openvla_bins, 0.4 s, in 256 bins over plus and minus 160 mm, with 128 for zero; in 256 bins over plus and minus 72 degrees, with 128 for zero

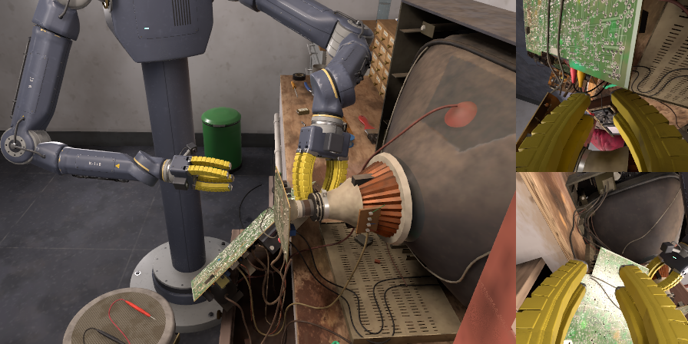R -77 13 1107, 98 9 -16, -8 -57 -82, 36. L 113 67 826, -15 99 -1, 92 15 36, 23. Camera 685, 0 -84 -54

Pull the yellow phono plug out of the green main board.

140 148 138 133 155 134 81 128 128 128 128 128 128 50
